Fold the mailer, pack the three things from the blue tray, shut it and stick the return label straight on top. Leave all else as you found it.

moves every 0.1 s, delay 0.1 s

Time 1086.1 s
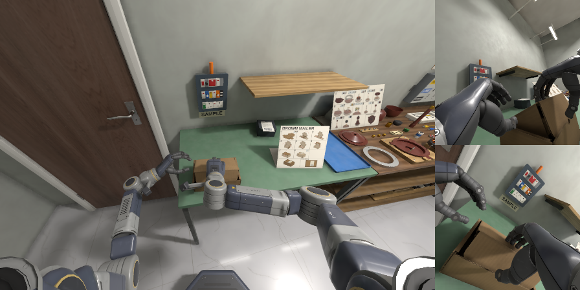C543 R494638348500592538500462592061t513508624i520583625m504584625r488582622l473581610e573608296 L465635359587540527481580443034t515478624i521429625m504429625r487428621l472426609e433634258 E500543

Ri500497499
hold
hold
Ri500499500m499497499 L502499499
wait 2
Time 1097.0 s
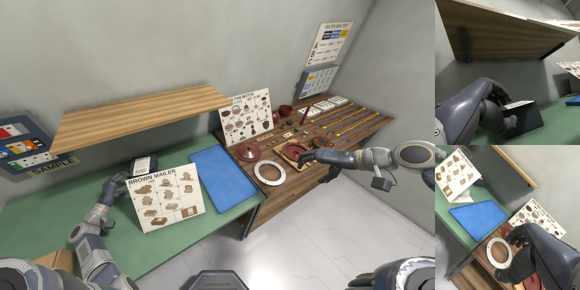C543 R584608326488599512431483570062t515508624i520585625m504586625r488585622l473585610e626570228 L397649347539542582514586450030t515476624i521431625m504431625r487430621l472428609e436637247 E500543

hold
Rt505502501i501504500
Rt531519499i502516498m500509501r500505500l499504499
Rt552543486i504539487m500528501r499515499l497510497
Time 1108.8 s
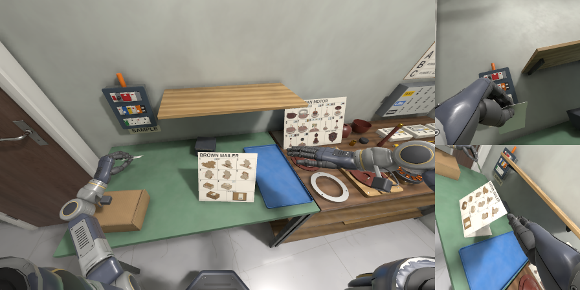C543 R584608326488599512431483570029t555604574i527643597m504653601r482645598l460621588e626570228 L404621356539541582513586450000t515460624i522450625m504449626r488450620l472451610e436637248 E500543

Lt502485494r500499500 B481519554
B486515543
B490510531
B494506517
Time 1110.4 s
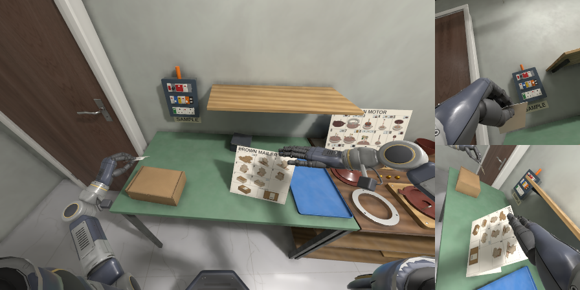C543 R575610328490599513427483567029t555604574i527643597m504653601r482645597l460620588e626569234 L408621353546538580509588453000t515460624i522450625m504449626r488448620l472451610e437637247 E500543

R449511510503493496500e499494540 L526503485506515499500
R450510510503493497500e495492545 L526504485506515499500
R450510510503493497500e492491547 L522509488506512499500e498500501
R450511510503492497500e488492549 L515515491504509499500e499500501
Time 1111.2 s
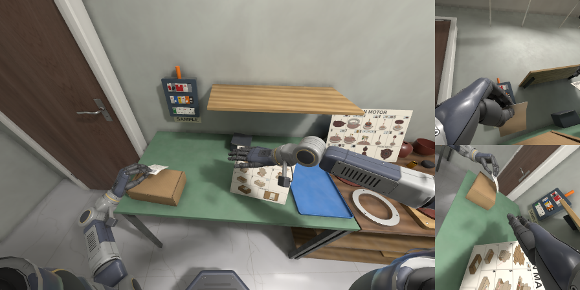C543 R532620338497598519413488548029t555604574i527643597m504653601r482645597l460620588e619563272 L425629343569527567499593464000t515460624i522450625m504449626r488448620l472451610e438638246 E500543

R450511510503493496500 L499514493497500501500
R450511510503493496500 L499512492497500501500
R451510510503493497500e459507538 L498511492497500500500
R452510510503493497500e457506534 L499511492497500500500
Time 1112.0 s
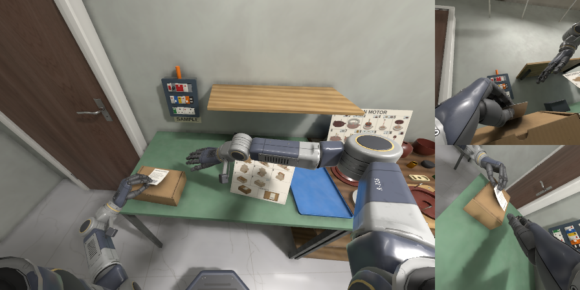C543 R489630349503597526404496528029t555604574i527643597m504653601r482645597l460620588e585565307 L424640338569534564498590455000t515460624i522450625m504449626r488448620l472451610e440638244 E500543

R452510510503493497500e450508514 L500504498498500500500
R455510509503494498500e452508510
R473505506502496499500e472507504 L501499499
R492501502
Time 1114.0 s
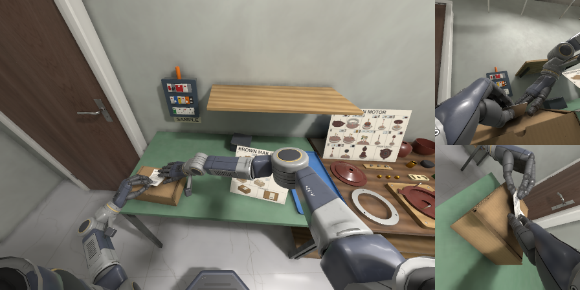C543 R454656353499595532401494515034t555605573i524649589m502658596r482645597l460621588e550583312 L424641338569536563497588453000t514462624i522448625m504447626r488446620l473450610e440638245 E500543

Rt500499502i505493509m504495507 L499497502t501515500i500487500m500486500r500491501l499484500
Ri505490512m504493508 L500497501t501516499i500489500r499490501l500487500
Ri505490512m504493508 L500497501t501514499i499492500l501494499
Rt501498502i505490511m504493508 L499498501l501495499
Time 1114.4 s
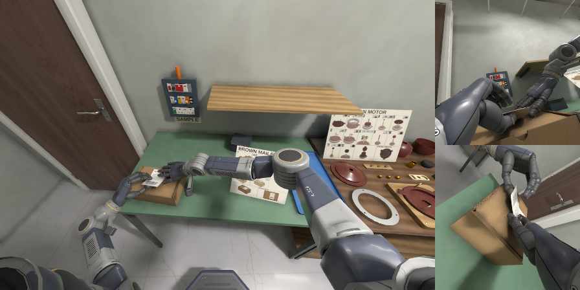C543 R454656353498595531401493515034t556604573i525649590m503658597r482645597l460621588e551584312 L424640339569536562497588453025t514475624i522436625m504434626r488436621l472434610e440638245 E500543

Ri506490511m504492509 L498498497t502504500r500498500
Rt500499502i506490512m504492509 L498499491t502500500
Ri506490512m504492509 L497499486t503498500
Rt499500501i504489512m503492510 L496499483t504496500
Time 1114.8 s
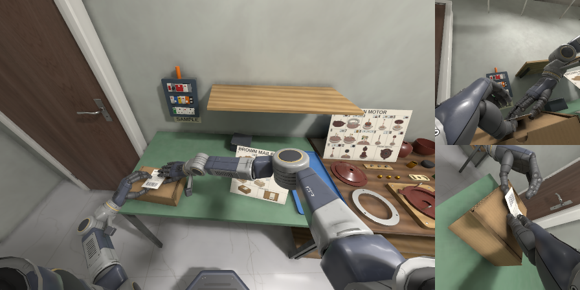C543 R454656353497595531402492515034t557603575i527647591m505656598r482645597l460621588e551584312 L424639338569536563497588453036t513483624i521432625m504432626r487432621l473430609e440638244 E500543

Ri503486515m501491510 L496499482t505496501
Ri501486515m499490511 L496499482t507496501
Rt499500500i499484517m499489513 L496499481t508496500
Ri499483518m498489513 L496499481t509496500
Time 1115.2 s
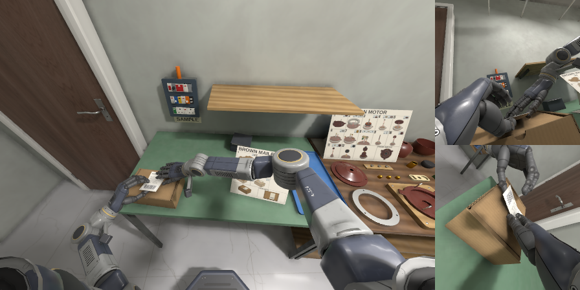C543 R453656352496595532401492513034t556603575i533648591m509657597r482645597l460621588e551584312 L424640332569535563497588453032t510479624i521432625m504432626r488432621l473429609e443638242 E500543

Ri495485517m497488513 L496499481t510497500
Rt500501499i494484517m497487514 L496500483t502497500
Ri496483517m497487513 L498501490t497498500
Ri496482518m497488512 L500501497t496499500
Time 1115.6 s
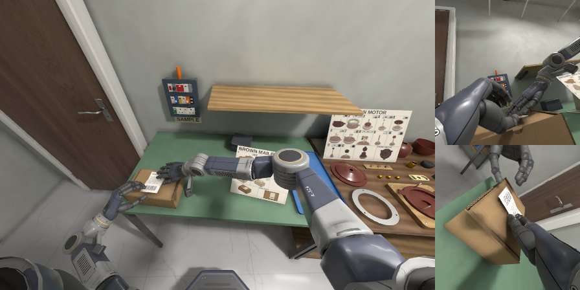C543 R453655353496595532401491513033t556603575i531647593m506655600r482645597l460621588e551584313 L422640325569535563497588453028t519475624i521432625m504432626r488432621l473429609e446638242 E500543

Ri495481518
Rt501500500i495481518m498487512
Ri495480518
Ri496480518
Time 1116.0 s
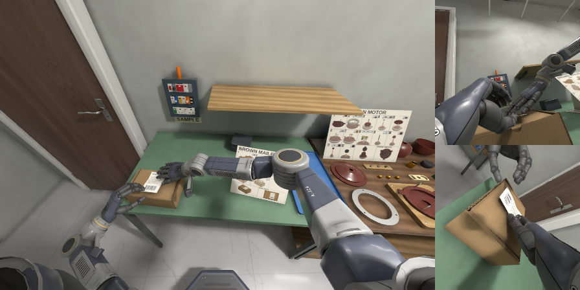C543 R453655352496595532401491513031t556604574i528645594m504654602r482645597l460621588e551584313 L422640324569536563497588453027t516474624i521432625m504432626r488432621l473429609e446638241 E500543

Ri496480518l500499500
Rt499500500i496480518m500488511 L501501502
Ri496479518 L501501503
Rm501488511l499504495
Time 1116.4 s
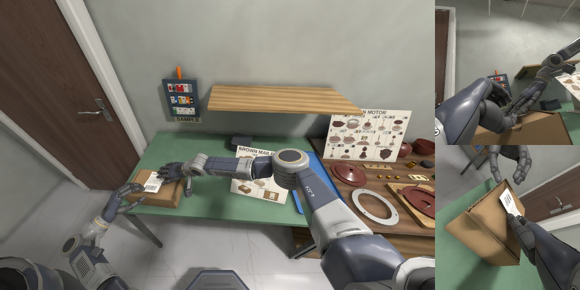C543 R453655352496595532401491512030t557604574i527644595m503652602r482645597l461620589e551584313 L422640324569536563497588453027t515474624i521432625m504432626r488432621l473429609e446638241 E500543

Ri497479518
Rm502488511 L500500501
R510515505 L499499501
R510506504498503490500i497479518m502489511 L491494499
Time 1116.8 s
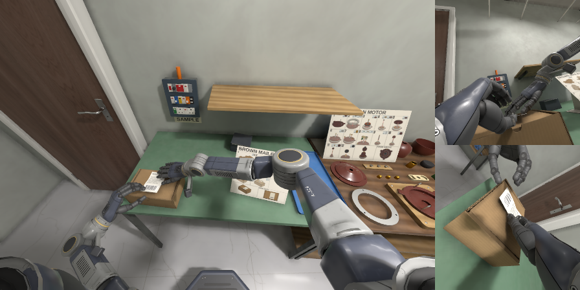C543 R453655352495595532401491512029t555604574i527644596m503652603r482645597l460620589e551584313 L422640325569536562497588453027t515474624i521432625m504432626r488432621l473429609e446638241 E500543

R508495502498502490500m502489511e491483504 L481488496
R506487499498501491500 L475483495
R503482495499500492500m501493506 L473480496
R500485479i501493506m501500500 L474478496
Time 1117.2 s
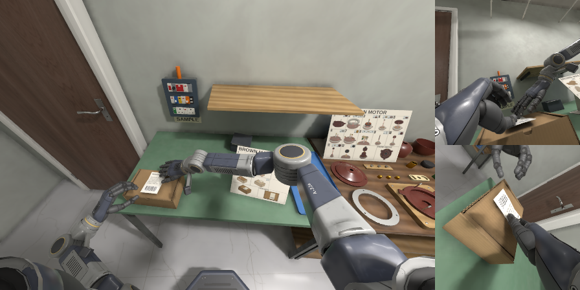C543 R454651351499595531401495513019t556604574i523632607m505644612r482645597l460621588e552579313 L415635323569536562497588453027t515474624i521432625m504432626r488432621l473429609e442638243 E500543

R497492462500500497500i502501500m500508493 L474478496
R498505468i502514489m499510491l500502497e499499500 L473478496
R499517486i502517485m499509491e494505499 L474478497
R500524497i502514487m499505494 L483486499
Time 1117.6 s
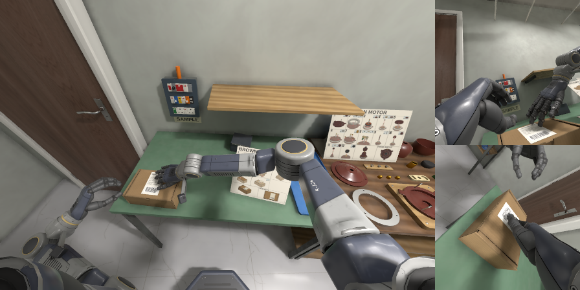C543 R453648340503595531401499512020t556604574i525629611m505648608r482645597l460621588e552576313 L403626321570536562497588453027t515474624i521432625m504432626r488432621l473429609e432636247 E500543

R501523500i501507492 L494495500
R502510499i502501498
R503495498i503498502m502499502
R501483499i504498503m502498502
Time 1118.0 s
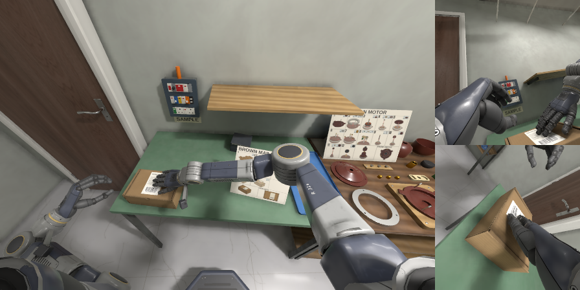C543 R453655340501595531401497512033t555604574i524647592m503656598r482645597l461620588e551580313 L398622321569536562497588453027t515474624i521432625m504432626r488432621l473429609e428635249 E500543

R501477498i503498502m502498503
R500482485i500498502m500499501e501488502
R499493471i499499502e498494501
R498507475
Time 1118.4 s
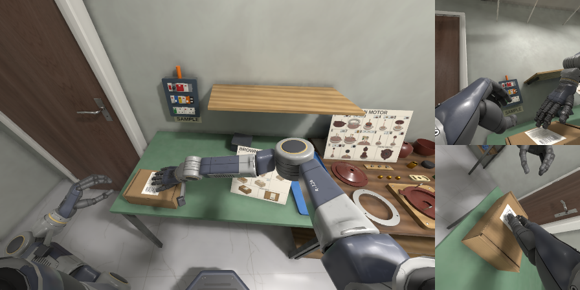C543 R453647337503595531401500512030t555604574i528644596m505654602r482645597l461620588e552575313 L398623321569536562497588453027t515474624i521432625m504432626r488432621l473429609e429635249 E500543

R499517489
R500523498i500500499
R501523500i500501498
R502517499i500499501
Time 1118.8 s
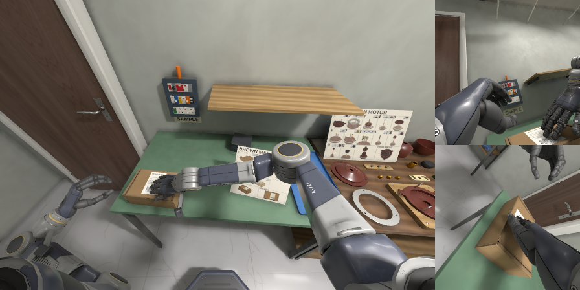C543 R452652331504595531401500513030t555604574i527644597m504653602r482645597l461620588e551579313 L398622321569536562497588453027t515474624i521432625m504432626r488432621l473429609e429635249 E500543

R503512499i502498503
R502495500i504497504e496490502
R503476500m503497504e497477505
R512462498i504497503m502497504e508469506
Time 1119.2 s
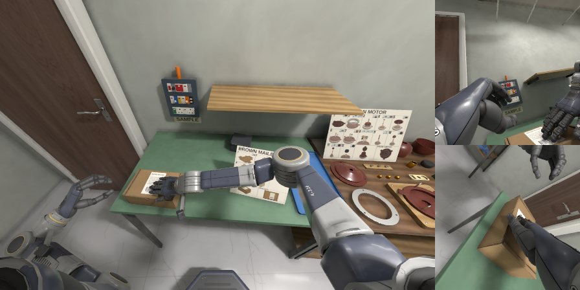C543 R452654331500595531401496512032t555604574i525646594m503655600r482645597l461621588e551581312 L398623322569536562497588453027t515474624i521432625m504432626r488432621l473429609e428635249 E500543

R525456494i501501498m500499501e525469504
R538460492i499501498e539474500
R546468491e544476496
R549474491m500501499e548477492
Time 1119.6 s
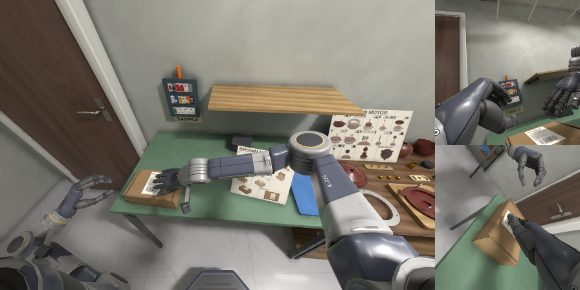C543 R462638330503595531401499512028t555604574i528641600m504653603r482645597l461621588e562569313 L398623321569536562497588453027t515474624i521432625m504432626r488432621l473429609e429635249 E500543

R550475491
R549474491
R548475490e546478478
R533483492e530483483
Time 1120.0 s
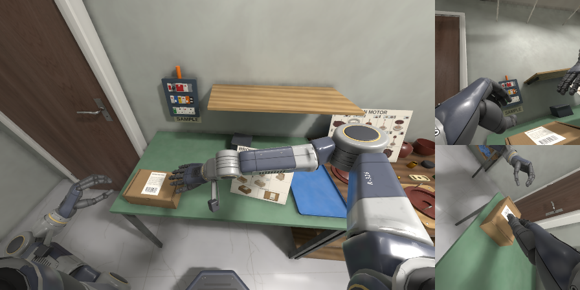C543 R483626326504595531401500512028t555604574i527641601m504654602r482645597l461621588e583560307 L398623321570536562497588453027t515474624i521432625m504432626r488432621l473429609e428635249 E500543

R514493496
hold
hold
hold
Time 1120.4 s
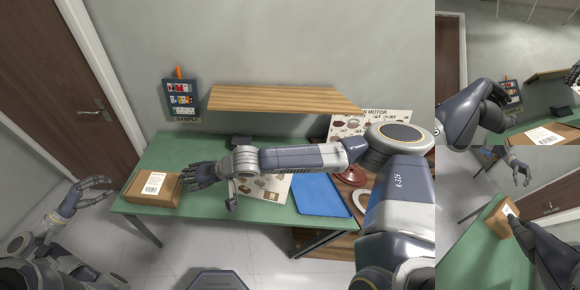C543 R491622324504595531401500512028t555604574i527641601m504654602r482645597l461621588e591556303 L398622321569536562497588453027t515474624i521432625m504432626r488432621l473429609e428635249 E500543

hold
R501499499 L501498498
R501498499 L502498497
L501499497
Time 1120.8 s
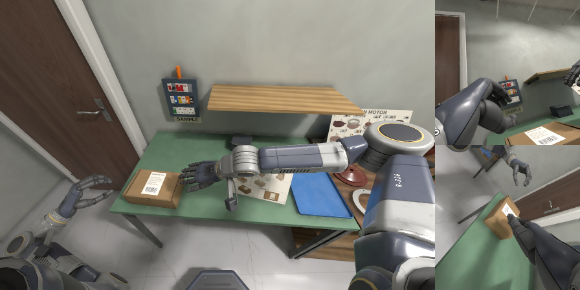C543 R491622324504595531401500512028t555604574i527641601m504654602r482645597l461621588e591555303 L398622321569536562497588453027t515474624i521432625m504432626r488432621l473429609e428635249 E500543

Rl500499500 L501499498
hold
hold
Rl499504495
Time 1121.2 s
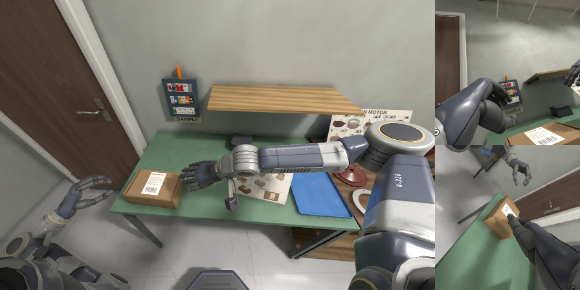C543 R491622324504595531401500512028t555604574i527641601m504654602r482645597l461619590e591555303 L398622321569536562497588453027t515474624i521432625m504432626r488432621l473429609e429635249 E500543

hold
hold
hold
hold
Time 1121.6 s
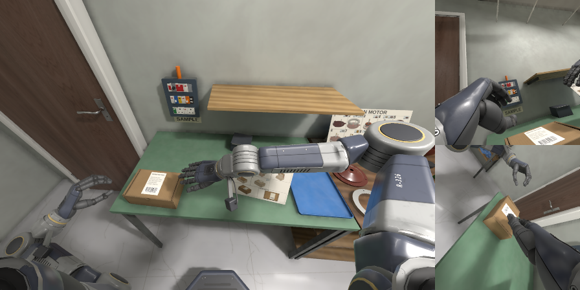C543 R491622324504595531401500512028t555604574i527641601m504654602r482645597l461621588e591555303 L398622321569536562497588453027t515474624i521432625m504432626r488432621l473429609e429635249 E500543

hold
hold
hold
hold
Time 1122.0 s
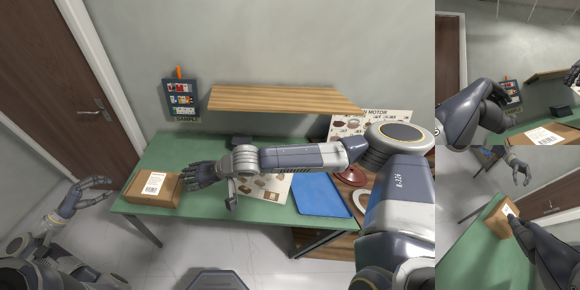C543 R491622324504595531401500512028t555604574i527641601m504654602r482645597l461621588e591555303 L398622321569536562497588453027t515474624i521432625m504432626r488432621l473429609e429635249 E500543

hold
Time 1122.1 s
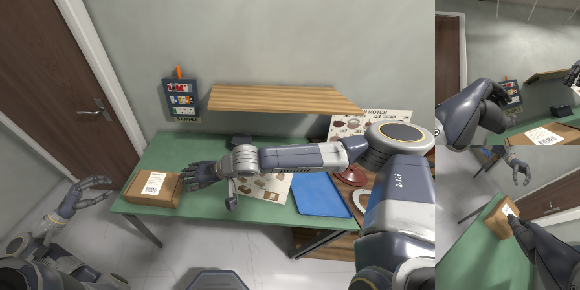C543 R491622324504595531401500512028t555604574i527641601m504654602r482645597l461621588e591555303 L398622321569536562497588453027t515474624i521432625m504432626r488432621l473429609e429635249 E500543

hold
hold
hold
hold
hold
hold
hold
hold
hold
hold
hold
hold
hold
Rl500499500
hold
hold
Rl499504495
hold
hold
hold
hold
hold
hold
hold
hold
hold
hold
hold
hold
hold
hold
hold
hold
hold
hold
hold
hold
hold
hold
hold
hold
hold
hold
hold
Rl500499500
hold
hold
Rl499504495
hold
hold
hold
Ri500503497
hold
Ri500503496
hold
Ri500500499
Ri500499501
hold
hold
hold
hold
hold
hold
hold
hold
hold
hold
hold
hold
hold
hold
hold
hold
Rl500499500
hold
hold
Rl499504495
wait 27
Rl500499500
hold
hold
Rl499504495
hold
hold
hold
hold
hold
hold
hold
hold
hold
hold
hold
hold
hold
Rl500502497
done
